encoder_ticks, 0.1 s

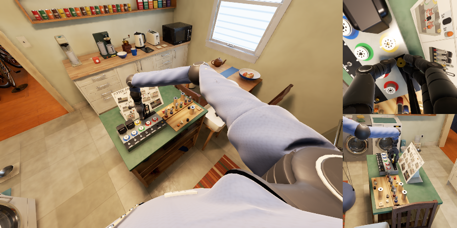R joints 80 13 -100 76 -75 -7 157, 835 41 929, 0 0 -100, 100 -8 0, 17, tips 0 -20 177, 15 19 178, -15 19 178. Torso joints 901. Base. Head -17 49. Camera 150 -11 1716, 62 -20 -76, -29 -96 1
2959,2201,909,2914,1198,1970,3834,17,0,-20,177,15,19,178,-15,19,178,901,0,0,2048,1856,2600

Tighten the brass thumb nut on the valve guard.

2971,2199,890,2918,1209,1985,3688,26,0,-25,177,15,25,178,-15,24,178,901,0,0,2048,1856,2600
